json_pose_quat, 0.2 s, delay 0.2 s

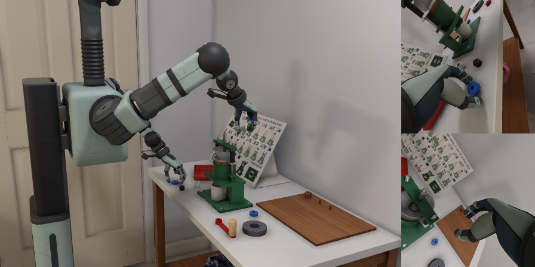R 535 -88 301, -1 2 -100, 97 23 0, 38, tips 13 14 104, 20 65 105, 5 65 105, -8 34 55. L 398 248 15, 4 -5 -100, -72 69 -6, 42, tips 12 -12 104, 20 -66 106, 5 -67 105, -8 -34 55. Base. Camera -131 -1227 609, 39 89 -24, 92 -40 0
{"right": {"position": [0.535, -0.088, 0.301], "rotation": [0.008, -0.620, -0.785, -0.006], "gripper": 0.038, "thumb": [0.013, 0.014, 0.104], "index": [0.020, 0.065, 0.105], "middle": [0.005, 0.065, 0.105], "ring": [-0.008, 0.034, 0.055]}, "left": {"position": [0.398, 0.248, 0.015], "rotation": [0.006, -0.389, 0.921, -0.032], "gripper": 0.042, "thumb": [0.012, -0.012, 0.104], "index": [0.020, -0.066, 0.106], "middle": [0.005, -0.067, 0.105], "ring": [-0.008, -0.034, 0.055]}, "base": [0.000, 0.000, 0.000]}

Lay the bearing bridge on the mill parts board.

{"right": {"position": [0.517, 0.000, 0.309], "rotation": [0.004, -0.692, -0.722, -0.002], "gripper": 0.039, "index": [0.020, 0.064, 0.105], "middle": [0.005, 0.064, 0.105], "ring": [-0.008, 0.034, 0.056]}, "left": {"position": [0.398, 0.249, 0.015], "ring": [-0.009, -0.034, 0.055]}}
